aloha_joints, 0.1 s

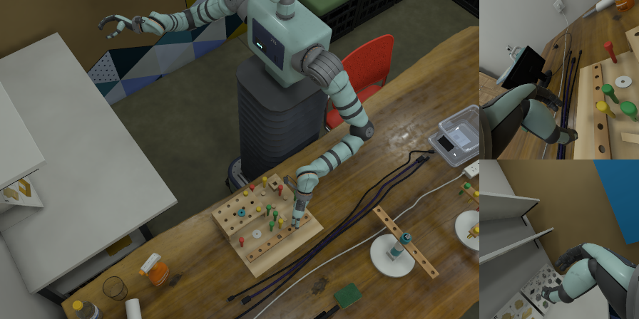R joints 24 44 0 120 134 99 -88, 525 -427 579, 97 -4 -23, -1 -99 15, 42, tips 13 12 104, 18 67 105, 3 67 105. L joints -20 36 5 107 30 -72 69, 301 488 153, 0 0 -100, -75 -66 0, 46, tips 13 -10 105, 18 -69 106, 3 -68 105. Torso joints 426. Base. Camera 849 931 1809, -28 -41 -87, -80 60 -3
[-0.346, 0.633, 0.089, 1.869, 0.521, -1.253, 1.201, 0.57, 0.013, -0.010, 0.105, 0.018, -0.069, 0.106, 0.003, -0.068, 0.105, 0.417, 0.770, -0.004, 2.099, 2.346, 1.725, -1.531, 0.52, 0.013, 0.012, 0.104, 0.018, 0.067, 0.105, 0.003, 0.067, 0.105, 0.426, 0.000, 0.000, 0.000]

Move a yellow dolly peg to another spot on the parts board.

[-0.257, 0.581, 0.003, 1.823, 0.455, -1.255, 1.187, 0.57, 0.013, -0.010, 0.105, 0.017, -0.069, 0.106, 0.003, -0.068, 0.105, 0.417, 0.770, -0.003, 2.100, 2.346, 1.724, -1.531, 0.53, 0.013, 0.012, 0.104, 0.017, 0.066, 0.105, 0.003, 0.067, 0.105, 0.426, 0.000, 0.000, 0.000]
